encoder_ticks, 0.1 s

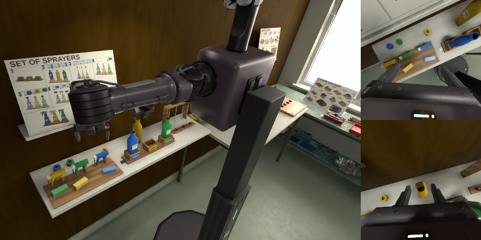R joints 50 2 -74 74 -58 -76 139, 532 71 995, 57 -12 -81, -20 -98 0, 52. L joints 105 88 -124 110 -57 -4 80, 424 398 1050, 23 -13 -97, -50 -87 0, 110. Torso joints 919. Base. Camera -351 731 1691, 55 -65 -53, -70 -70 13
2612,2068,1201,2884,1389,1185,3628,52,3241,3049,640,3304,1402,2006,2957,110,919,0,0,2048

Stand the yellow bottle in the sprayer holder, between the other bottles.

2614,2068,1196,2885,1394,1190,3625,52,3240,3049,640,3304,1402,2006,2956,110,919,0,0,2048
